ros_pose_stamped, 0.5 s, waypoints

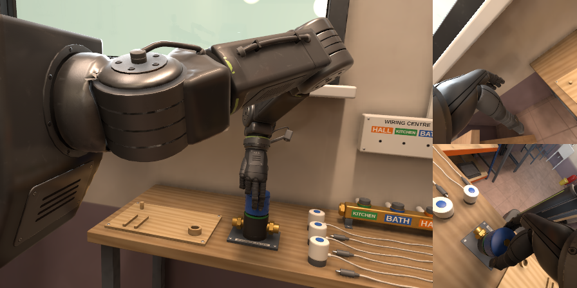R 502 -337 103, 28 0 -96, -96 -2 -28, 61, tips 13 2 105, 20 76 105, 6 76 105, -9 33 56, -18 33 50. L 544 164 259, 0 0 -100, -100 0 0, 81, tips 13 10 103, 18 -89 104, 3 -90 105, -11 -90 102, -24 -88 86. Base. Camera -262 -338 387, 97 14 -20, 15 -99 5
right_pose: {position: {x: 0.5020, y: -0.3369, z: 0.1033}, orientation: {x: -0.707, y: 0.694, z: -0.099, w: 0.098}}
right_gripper: {position: 0.0613}
right_thumb: {thumb_x: 0.0128, thumb_y: 0.0020, thumb_z: 0.1048}
right_index: {index_x: 0.0201, index_y: 0.0760, index_z: 0.1054}
right_middle: {middle_x: 0.0056, middle_y: 0.0758, middle_z: 0.1052}
right_ring: {ring_x: -0.0087, ring_y: 0.0335, ring_z: 0.0557}
right_little: {little_x: -0.0178, little_y: 0.0332, little_z: 0.0501}
left_pose: {position: {x: 0.5442, y: 0.1636, z: 0.2590}, orientation: {x: 0.707, y: -0.707, z: -0.001, w: 0.001}}
left_gripper: {position: 0.0806}
left_thumb: {thumb_x: 0.0127, thumb_y: 0.0103, thumb_z: 0.1033}
left_index: {index_x: 0.0177, index_y: -0.0891, index_z: 0.1042}
left_middle: {middle_x: 0.0033, middle_y: -0.0896, middle_z: 0.1052}
left_ring: {ring_x: -0.0105, ring_y: -0.0901, ring_z: 0.1021}
left_little: {little_x: -0.0237, little_y: -0.0879, little_z: 0.0857}
base: {forward: 0.0000, left: 0.0000, turn_left: 0.000}

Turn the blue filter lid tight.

right_pose: {position: {x: 0.5030, y: -0.3364, z: 0.1036}, orientation: {x: -0.482, y: 0.865, z: -0.123, w: 0.065}}
right_gripper: {position: 0.0571}
right_thumb: {thumb_x: 0.0127, thumb_y: 0.0063, thumb_z: 0.1048}
right_index: {index_x: 0.0202, index_y: 0.0766, index_z: 0.1054}
right_middle: {middle_x: 0.0052, middle_y: 0.0764, middle_z: 0.1053}
right_ring: {ring_x: -0.0088, ring_y: 0.0334, ring_z: 0.0557}
right_little: {little_x: -0.0175, little_y: 0.0333, little_z: 0.0502}
left_pose: {position: {x: 0.5442, y: 0.1633, z: 0.2591}, orientation: {x: 0.707, y: -0.707, z: 0.000, w: 0.001}}
base: {forward: -0.0002, left: 0.0002, turn_left: 0.000}
